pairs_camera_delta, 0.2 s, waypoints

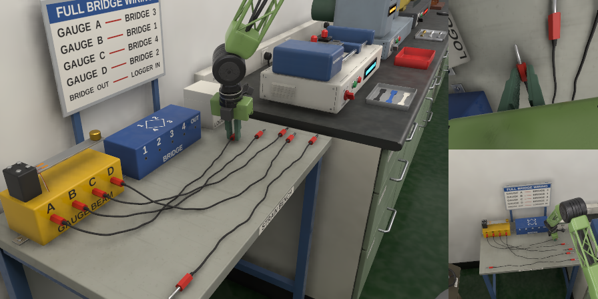R 29 -31 1206, 7 80 60, 91 19 -36, 14. Base. Camera 542, 0 -88 -47

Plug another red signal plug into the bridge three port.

position x=-9 y=-16 z=-22 rotation rx=+0.0 ry=-7.5 rz=-4.0 grip=-8 | base forward=+0 left=+0 turn_left=+0.0
